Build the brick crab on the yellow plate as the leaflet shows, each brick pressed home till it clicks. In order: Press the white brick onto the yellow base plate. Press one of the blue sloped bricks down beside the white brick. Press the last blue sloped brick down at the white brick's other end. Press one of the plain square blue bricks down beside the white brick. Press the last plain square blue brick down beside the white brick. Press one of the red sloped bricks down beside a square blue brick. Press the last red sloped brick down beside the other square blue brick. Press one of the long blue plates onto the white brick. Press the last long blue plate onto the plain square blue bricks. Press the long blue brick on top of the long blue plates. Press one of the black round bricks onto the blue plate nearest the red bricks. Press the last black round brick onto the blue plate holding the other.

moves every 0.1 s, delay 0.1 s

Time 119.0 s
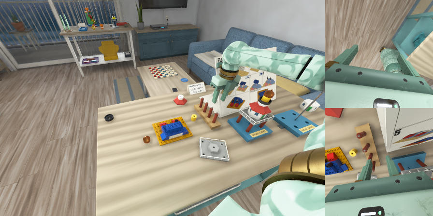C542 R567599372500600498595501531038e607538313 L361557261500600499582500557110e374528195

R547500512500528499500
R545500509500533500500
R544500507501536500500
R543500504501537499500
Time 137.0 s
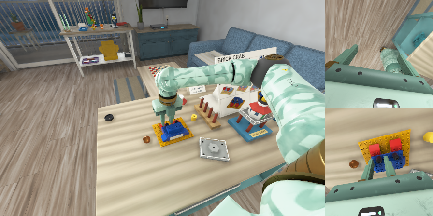C542 R504610346500600499593500536028e573542334 L361557261500600499582500557110e374527195

R513458506500500500540
R525463512
R535473518
R542483523
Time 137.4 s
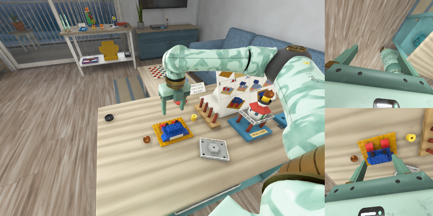C542 R512594350500600499593500536070e580536332 L361557261500600499582500557110e374528195

R545491524
R546496524
R547499524501500500500
R546502524
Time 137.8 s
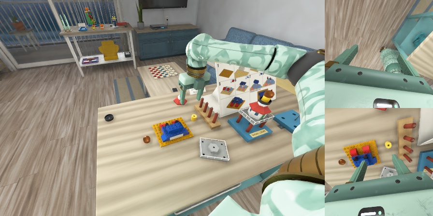C542 R531591361500600499593501536070e592536325 L361557261500600499582500557110e374528195

R544503523
R534502518
R523501512
R511501505
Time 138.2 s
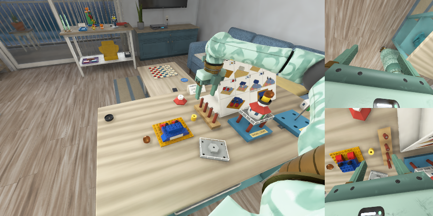C542 R548592371499600500593501536070e600538320 L361557261500600499582500557110e374528195

hold
R500500500
hold
hold
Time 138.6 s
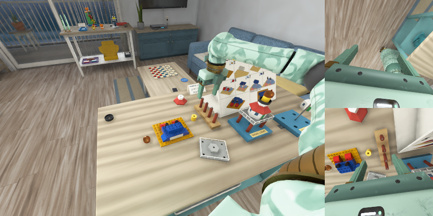C542 R550592372500600500593500536070e600538320 L361557261500600499582500557110e374528195

hold
hold
hold
hold
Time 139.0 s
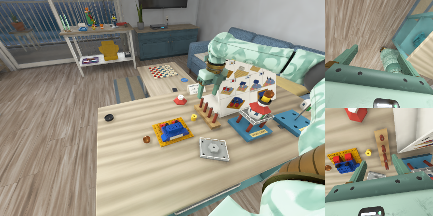C542 R550592372500600500593500536070e600538320 L361557261500600499582500557110e374528195

done
